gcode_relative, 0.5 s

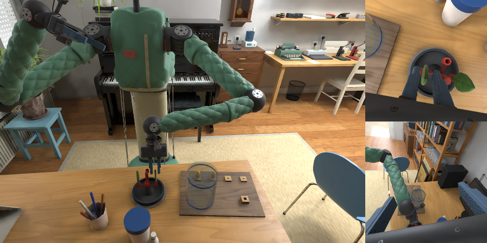R 608 -58 685, 26 89 -37, 91 -11 39, 110. L 680 125 156, 38 3 -92, 7 -100 0, 22. Camera 1322 226 840, -84 2 -55, 2 100 2

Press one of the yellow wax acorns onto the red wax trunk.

T1 G91 G1 X0.0 Y-0.4 Z0.0
T2 G91 G1 X-20.8 Y44.4 Z30.4 A-0.1 B-0.1 C9.2 S46.0
